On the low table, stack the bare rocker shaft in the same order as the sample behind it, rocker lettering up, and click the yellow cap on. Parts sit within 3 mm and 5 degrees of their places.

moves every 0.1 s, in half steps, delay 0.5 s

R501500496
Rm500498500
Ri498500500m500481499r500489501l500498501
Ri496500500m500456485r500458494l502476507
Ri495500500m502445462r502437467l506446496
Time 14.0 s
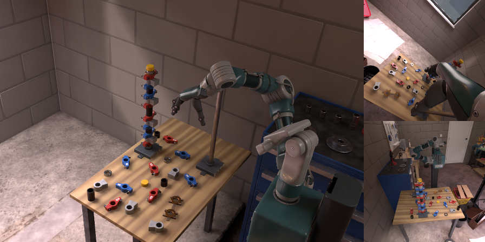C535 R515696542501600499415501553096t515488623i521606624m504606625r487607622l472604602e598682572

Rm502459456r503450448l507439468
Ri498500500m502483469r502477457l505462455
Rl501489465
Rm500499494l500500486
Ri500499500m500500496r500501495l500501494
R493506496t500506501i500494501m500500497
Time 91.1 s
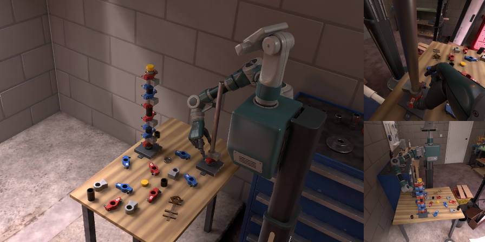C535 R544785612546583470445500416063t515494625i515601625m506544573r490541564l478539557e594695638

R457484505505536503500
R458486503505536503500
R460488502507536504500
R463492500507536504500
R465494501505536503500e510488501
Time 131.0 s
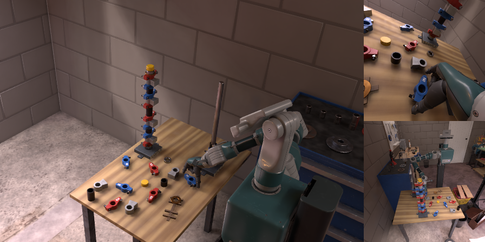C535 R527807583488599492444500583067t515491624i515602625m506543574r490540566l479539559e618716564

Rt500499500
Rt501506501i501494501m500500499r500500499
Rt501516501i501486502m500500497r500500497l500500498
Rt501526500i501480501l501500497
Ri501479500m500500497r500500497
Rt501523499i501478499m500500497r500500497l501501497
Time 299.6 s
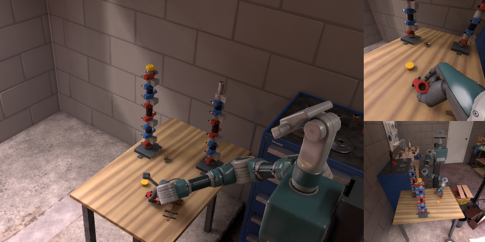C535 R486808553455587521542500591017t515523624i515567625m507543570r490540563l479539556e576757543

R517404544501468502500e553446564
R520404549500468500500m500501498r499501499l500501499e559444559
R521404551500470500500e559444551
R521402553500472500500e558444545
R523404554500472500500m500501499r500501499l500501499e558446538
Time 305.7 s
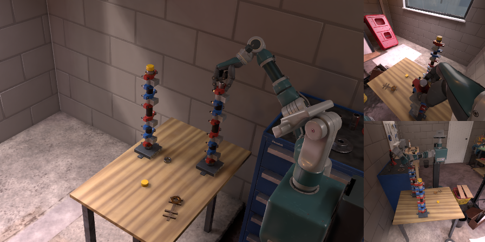C535 R550705611486587453404500529018t515524624i515567625m507545563r490543556l478542551e623706572

R499500496t501506499i501494499
Rt500499500i500501500
Rt500499500i500501500
Rt500499500i500502500
R503496497t500499500i500502500
R504480499t500495500i500506500m500499502r500499501l500499501
R509462498t500489500i500511500m500499505r500497503
R517446474502504501500t500488500i500513500m500500506r500498506l500498505e515480498
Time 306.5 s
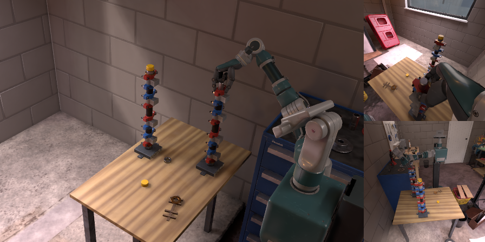C535 R550705610486587453404500529020t515522624i515569625m507545563r490543556l478542551e623706572

R526440443502508501500t500492500m500500506
R534448418504512499500t500497500m500500506
R536460404504514499500m500499505r500500502l501499503
R536472398502514499500r500500502
R535480393502512499500r500500502l501499502
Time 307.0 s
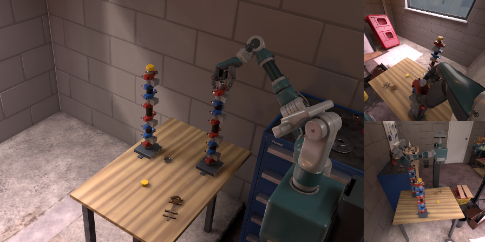C535 R551701610486587453404500529032t515514624i515578626m507544566r490540558l478541552e623703572

R535490391502510499500r500500502l500500502
R539498392502510501500r500500502
R543508395501508498500r500500502
R544520398501506498500
R543538408502502499500
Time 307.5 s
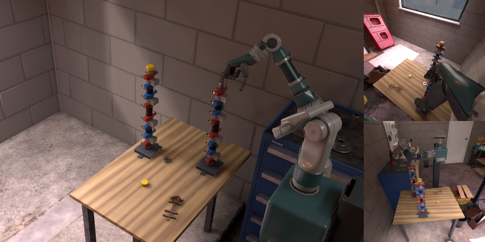C535 R561689585481589459409500541040t515509624i515585626m507543574r490540564l479538558e644704567

R546556419502498499500
R546574438501494498500e595492407
R543586456500490500500
R536596472500486500500
R531602484500486500500
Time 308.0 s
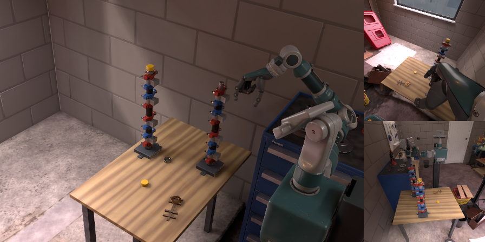C535 R572694559479590463412499548040t515509624i515585626m507543574r490540566l478539559e668701553

R524606494500484500500
R518608501500484500500
R511608505502484499500
R502608507502486499500
R493608511500486500500e488510522
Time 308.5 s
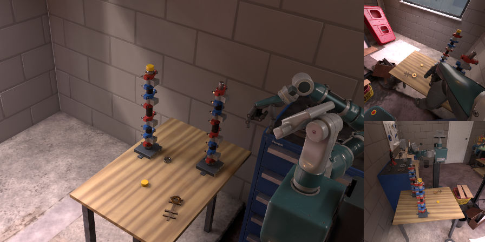C535 R583714548483591462408500540040t515509624i515585626m507543574r490540566l478539559e687700531

R484606514500486500500e479514538
R471604515500488500500
R458600511500490500500
R442592509500494500500
R430582506498496499500
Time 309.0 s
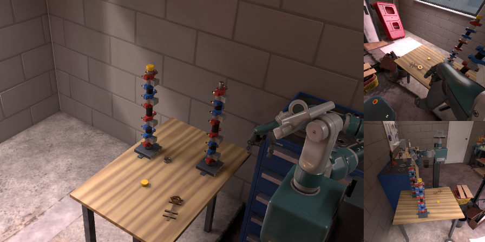C535 R586747549489590459403499525040t515509624i515585626m507543574r490540566l478539559e689702529

R420572504
R412564503498502501500
R404554501498504501500
R401548498498506501500
R398542495499506502500
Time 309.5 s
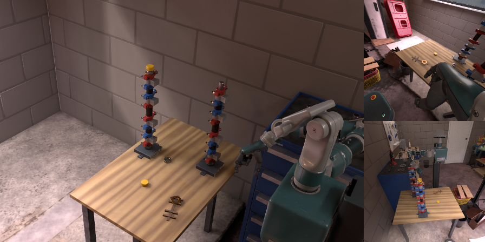C535 R574773552492590457401500517040t515509624i515585626m507543574r490540566l478539559e675704547

R398538495498508501500
R396532495498508501500
R396532493498510501500
R396532493498510501500
R400534494498510501500
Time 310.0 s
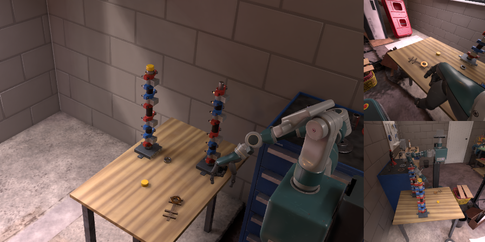C535 R549788553491589454402500519040t515509624i515585626m507543574r490540566l478539559e650709564

R412538495499508502500e407526506
R433542495499506502500
R461538498
R484532498499504502500
R497518497
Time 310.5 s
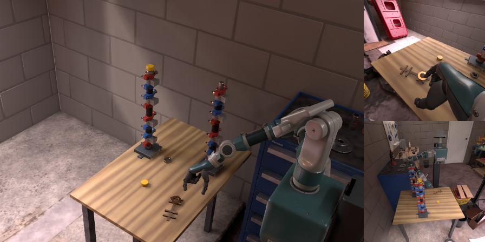C535 R524797552488587453403500525040t515509624i515585626m507543574r490540566l478539559e623717571

hold
hold
hold
hold
hold
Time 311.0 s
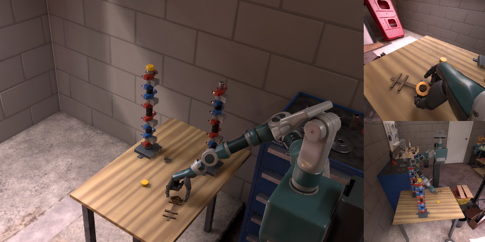C535 R511807552485587452404500529040t515509624i515585626m507543574r490540566l478539559e612723570

R498498499
hold
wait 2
R501504498t500506500i500495500
R502510501501500498500t500511500i500489500
R502508501t500511500i500488500
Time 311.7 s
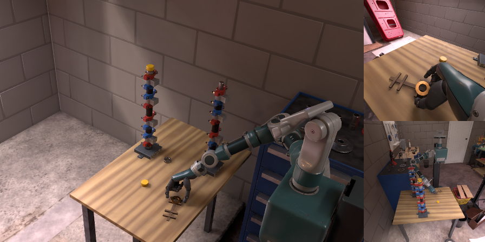C535 R511808552485587452404500529040t515509624i515585626m507543574r490540566l478539559e612723570

Rt500510500i500488500
Rt500509500i500494500
Rt501502500i501495499
Rt501507498i502490497m500500497r500500497l501501498
Rt501511497i502485496
Rt501513497m500500497r500500497l501501497
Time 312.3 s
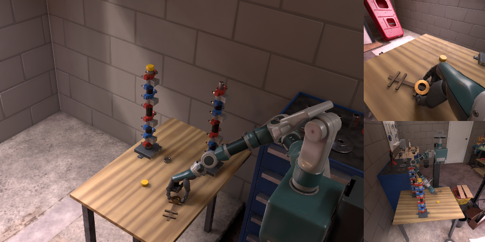C535 R511809553486587452404500529026t515518624i515574626m507543574r490540566l478539559e611725570

Rt501516497i502486497m500500497r500500497
Rm500500497r500500497l500500498
R501494496m500500497r500500497l500500498
R501478496
R504456499500502500500m500500497r500500497l500501498
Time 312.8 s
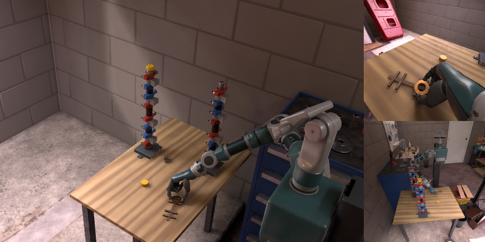C535 R511809553486587452404500529024t515518624i515571625m507544571r490540564l479539557e611725570

R520428501500506500500e528442510
R538410506500506500500i501486497m500500497r500501498l500501498e554430508
R551402510500504500500
R561406510500502500500
R565410511m500501499r499501499l500501499
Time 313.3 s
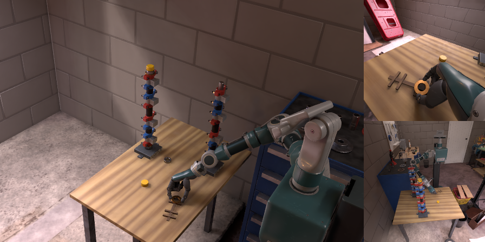C535 R511806553485587452405500530024t515519624i516571625m507544567r490540560l479540554e613721571

R567412514
R566412518501500498500
R567412520m500501499r500501499l500500499
R567412522
R566412526498500499500
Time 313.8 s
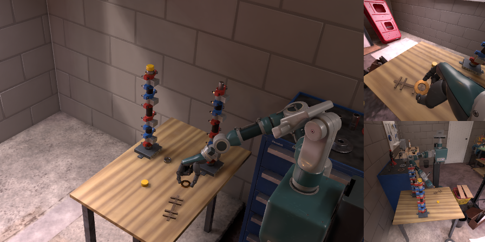C535 R525781556483587453406500534024t515519624i515571625m507544564r490541557l478541552e632708570

R565412530498502499500
R562412531500504500500
R559412534500504500500
R559412536500504500500
R555412542500506500500
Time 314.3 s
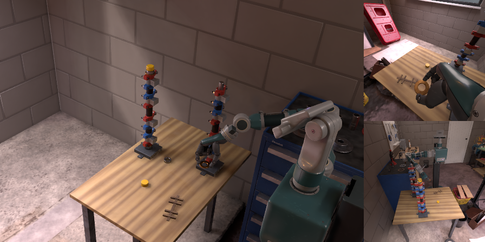C535 R543758563483587454406500535025t515519624i515571625m507545562r490542556l478542551e654706562

R552410545501508498500e513508489
R547410550499508498500e501506498
R541412555498510499500e493498504
R531414562500512500500e482488514
R523416568500514500500e472484519
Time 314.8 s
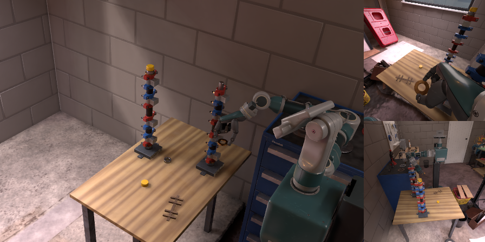C535 R557737572480587455408499539025t515519624i515571625m507545562r490542556l478542551e666707555

R511420573500516500500
R500426579500518500500
R486434581501518498500
R476440583501520498500
R470450575502520501500
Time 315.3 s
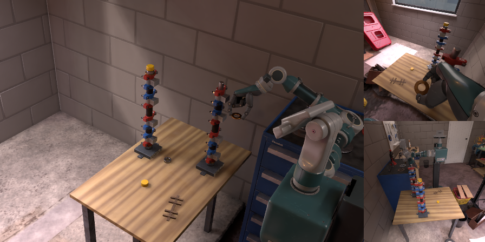C535 R568714588476587456412500548025t515519624i515571625m507545562r490542556l478542551e663706557

R469460562502520501500
R471474538502516501500e461472512
R474486514502512501500e482482504
R484494500
hold
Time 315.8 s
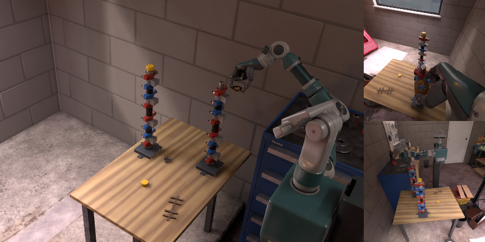C535 R565696610469586460422501562025t515519624i515571625m507545562r490542556l478542551e647697565

hold
R501500498
R499500496
R487498486
R476500475
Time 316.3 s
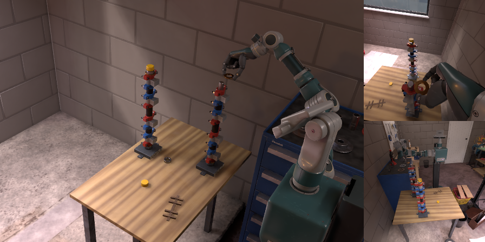C535 R559692617465587464429500570025t515519624i515571625m507545562r490542556l478542551e642693567

R469504469
R470510471
R479510480
R491510487
R498508493
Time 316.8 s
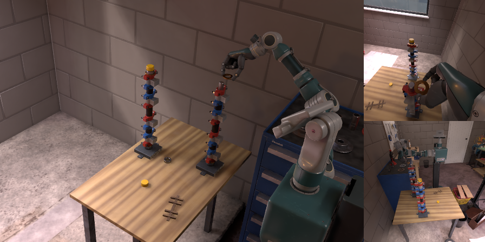C535 R556692616465587465429500570025t515519624i515571625m507545562r490542556l478542551e642693567

R501508496
R501508496
R499510496
R499516496
R501524496
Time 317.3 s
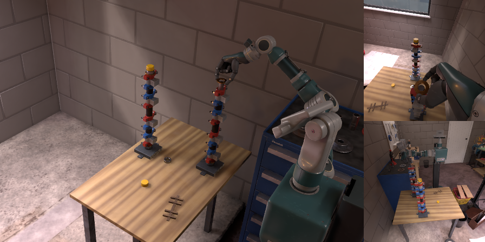C535 R551695612465587465429500570025t515519624i515571625m507545562r490542556l478542551e642694567

R501526496
R501524496
R501518496
R501510496
R501504496
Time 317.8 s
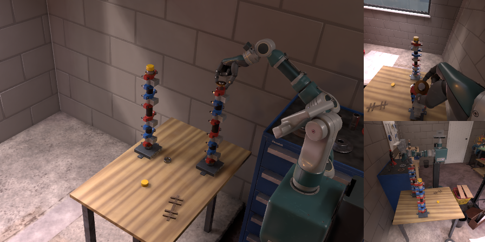C535 R551699611465587465429500570025t516519624i515571625m507545562r490542556l478542551e644696567

hold
hold
R499500498t500508499i501493499
Rt499500500i500500501
Rt500499500i500501500
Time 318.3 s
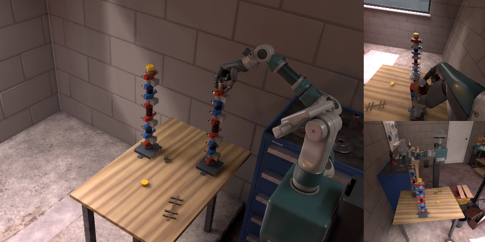C535 R551704611465587465429500570025t516519624i515571625m507545562r490542556l478542551e645697566

R501498498t500499500i500501500
Rt500498500i500502499
R501492496t500498500i500503500
R501478496501502498500t500494500i500508500m500499504r500500503l500499503
R497464497502504499500t500495500m500498507r500499504
R466460481508508494500t499498500i500505500m500499508r500498507l501498506
R433468463511514489500m500499507l501499503
R408488450512518485500r500500504l500500503e450466509
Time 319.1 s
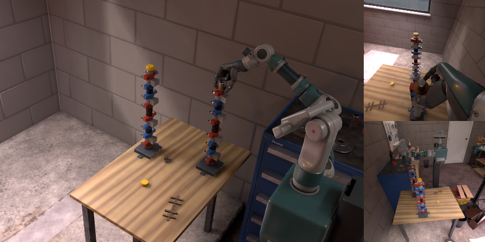C535 R551703612465587464429500570030t516515624i515574625m507545562r490542556l478542551e645697566

R401510451512520485500m499500503r500500502l500500502e444466508
R407536463512524487500r500500502
R414556475509528490500r500500502
R425574488504532493500l501500501
R435586497503534497500r500500501
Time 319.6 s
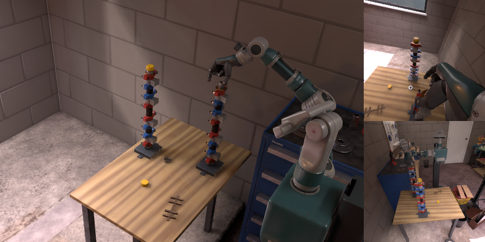C535 R539696606469591474436501577036t515512624i515581625m507543573r490540563l478540556e636691568

R447594506502534501500
R456598511499532502500l500499501e457514505
R463600513499530504500
R469600515499528504500
R475604516498526506500
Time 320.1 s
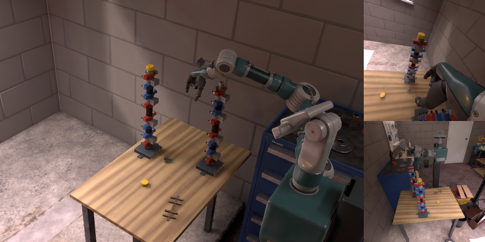C535 R517713602473595487459500591036t515512624i515581625m506544574r490541566l479540559e620688570

R479606517500526508500e464534503
R483606516500524508500
R488604515500522508500
R490606514501520511500
R492608514501518511500e472548497
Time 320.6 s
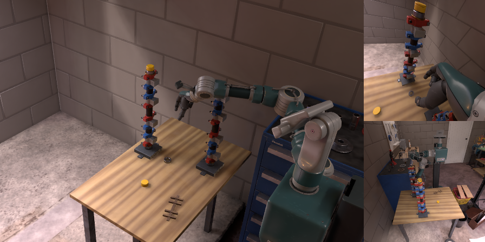C535 R507740607468594494484501599036t515512624i515581625m506544574r490540566l479539560e610695571

R494608515501518511500e471548494
R496608515501518511500e469552492
R496608514501516511500e461558490
R497606512502514509500e462560486
R497596510502512507500e465558482
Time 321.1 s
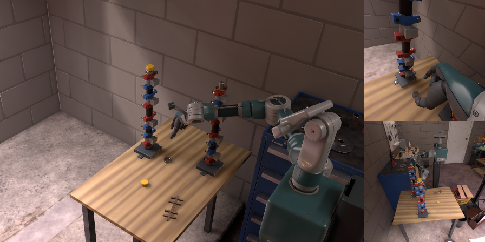C535 R503769612459591501504500600036t515512624i515581625m506544574r490540566l479539560e602706571

R498582506502510507500e470552482
R499560502e473538485
R502540499
R503518497
hold
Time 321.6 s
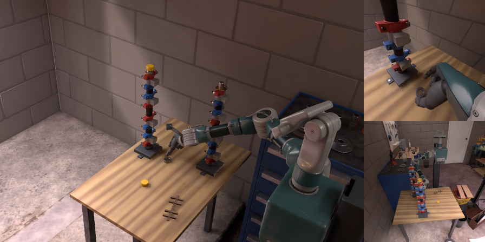C535 R501798616453588508518500598036t515512624i515581625m506544574r490540566l479539560e593720568

R501498498
hold
Rt500503500i500497500
R500502500t500508500i500492500
R499506502t500512500i500488500
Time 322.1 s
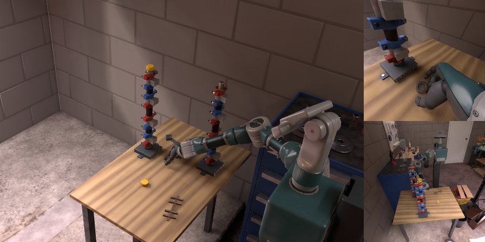C535 R502808617451587510520500598036t515512624i515581625m506544574r490540566l479539560e590726566

Rt500511500i500488500
Rt500510500i500489500
Rt500505500i500498500
Rt501504499i501494499r500500499
Rt501510497i502487496m500500497r500500497l501501498
Rt502515496i503482495
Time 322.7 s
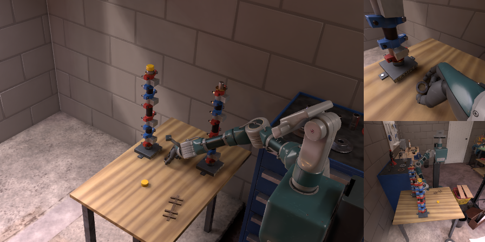C535 R501809618451587510520500598020t515522624i515571625m506543574r490540566l479539560e589727566

Ri502484495m501500497r500500497l501500497
Rt502518495i502483495m501500497r500500497l500500497
Rm500500497r500500497
R501494496m500500497r500500497l500500498
R501478496m500500497r500500497l500501498
R503456497
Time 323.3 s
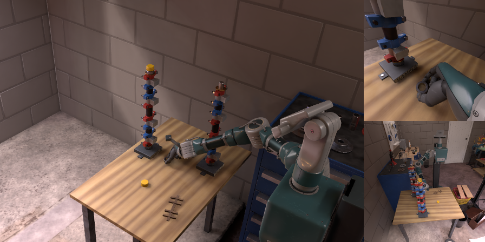C535 R501809618451587510520500598018t515523624i516568625m506543571r490540564l479540558e589727566

R507432488m500500497r500501497l500501498
R514414473500498500500e536452520
R520408456500496500500
R527412445500494500500m500501498r499501499l500501499
R534416441500494500500
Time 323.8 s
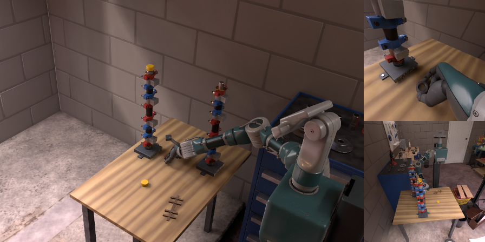C535 R501805617451587510520500598017t515524624i516568625m507544566r490540559l479540554e591725567

R540416442501496498500
R544416445501496498500r500502499e562462506
R546416450500494500500e563460504
R549416455
R551414458498496499500
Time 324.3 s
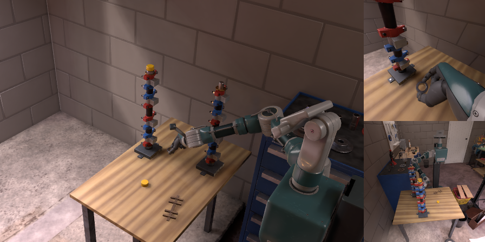C535 R507782606451587509517500599018t515524624i516568625m507544563r490542557l478541552e605713571

R550412460
R551410464500496500500
R552410468
R555410473499496498500
R554410477499496498500
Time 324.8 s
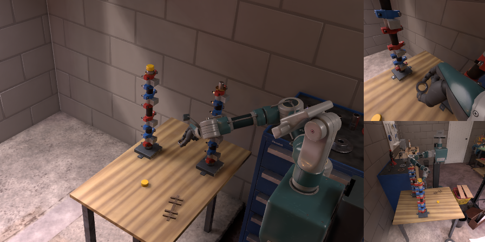C535 R518762595450586508514499599018t515524624i516568625m507545563r490543556l478542551e622704572

R555410482e556486484
R556408486500496500500
R556408492
R557410505
R556412517500498500500
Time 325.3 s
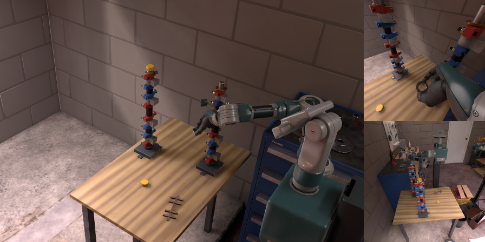C535 R532738587451587506511500599018t515524624i516568625m507545563r490543556l478542551e637700569

R554414531500496500500
R553420543
R549426557500498500500
R544434566500498500500
R534446565
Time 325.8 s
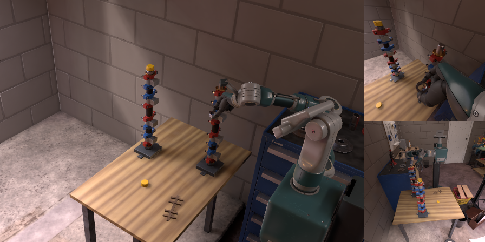C535 R547714586450587505509500600018t515524624i516568625m507545563r490543556l478542551e649699565

R522458558502498499500
R504474540
R492488523502498501500
R492494508
hold
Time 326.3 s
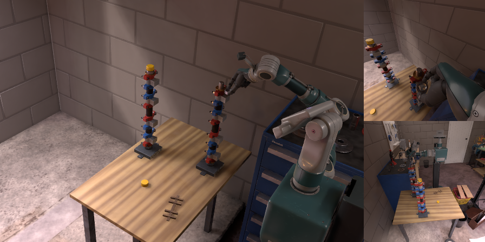C535 R560695601450587503506501600018t515524624i516568625m507545563r490543556l478542551e652698563

hold
hold
R486500498
R469500500e482486506
R461506500e482484506
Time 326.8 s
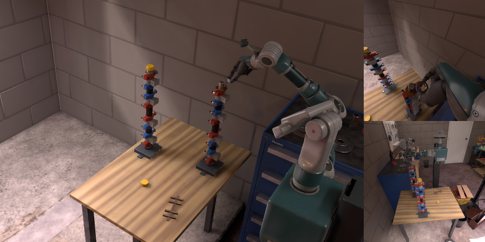C535 R560690610450587502504500600018t515524624i516568625m507545563r490543556l478542551e649697564

R465508499
R476510498
R488508499
R497506497
R501508496
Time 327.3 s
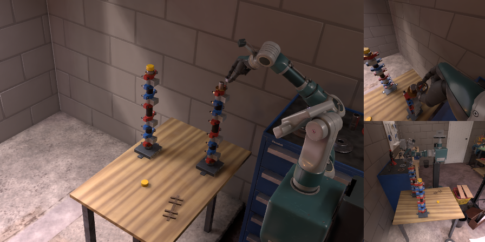C535 R556691610450587502504500600018t515524624i516568625m507545563r490543556l478542551e646694565

R501512496
R501516496
R501524498500498500500
R501528498500496500500
R501524496
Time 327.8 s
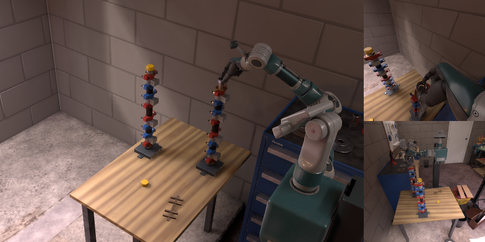C535 R552693611450587503504499600018t515524624i516568625m507545563r490543556l478542551e645694566

R501516496
hold
hold
hold
Rt500509498i501491498
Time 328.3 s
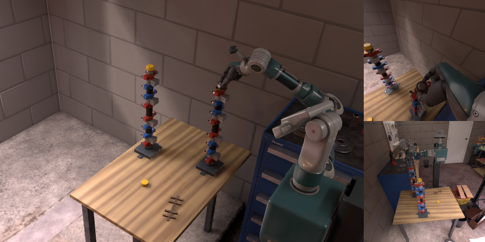C535 R552700611450587502503500600018t516524624i516568625m507545563r490543556l478542551e647697565

Rt500501500i500500501
R501500498t500499500i500501500
Rt500499500i500501500
Rt500498500i500502499
R501494496t500498500i500503500
R508480494500502500500t500492500i500508500m500499504r500498504l500499502
R507466489t499493500i500508500m500498507r500499503l501497503
R476464475499506502500t499496500m500498507r500498507l501498505
